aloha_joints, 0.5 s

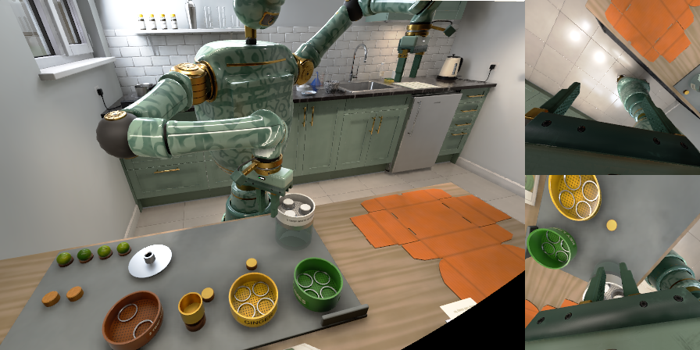R joints 82 56 -82 116 -134 109 97, 425 -248 983, 1 1 -100, -95 -30 -1, 26. L joints -9 135 18 96 164 -101 49, 424 392 1232, 0 0 -100, 0 -100 0, 110. Torso joints 359. Base. Camera 781 -557 1366, -66 55 -51, 64 77 -2
[-0.152, 2.351, 0.315, 1.681, 2.860, -1.768, 0.850, 1.00, 1.434, 0.971, -1.433, 2.021, -2.334, 1.904, 1.689, 0.24, 0.359, 0.000, 0.000, 0.000]

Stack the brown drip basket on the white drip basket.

[-0.152, 2.352, 0.315, 1.681, 2.859, -1.768, 0.850, 1.00, 1.340, 1.288, -1.411, 2.037, -2.276, 1.758, 1.512, 0.24, 0.359, 0.000, 0.000, 0.000]
